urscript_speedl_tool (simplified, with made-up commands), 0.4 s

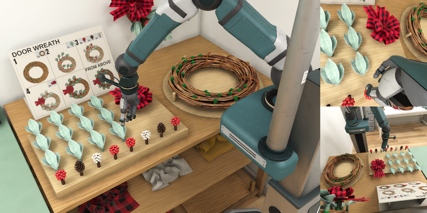R -154 838 918, -26 80 -54, 35 60 72, 3, tips 16 37 121, 18 67 108, 6 43 74. Base. Camera 940, -2 64 77, 100 3 0

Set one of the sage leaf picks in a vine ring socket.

speedl(in_tool([0.000, 0.057, 0.076, 0.00, 0.00, 0.00]), a=5)
rq_move(240)
set_thumb([-0.002, -0.006, 0.005])
set_index([0.000, 0.000, 0.000])
set_middle([0.000, 0.000, 0.000])
set_base([0.000, 0.000, 0.000])
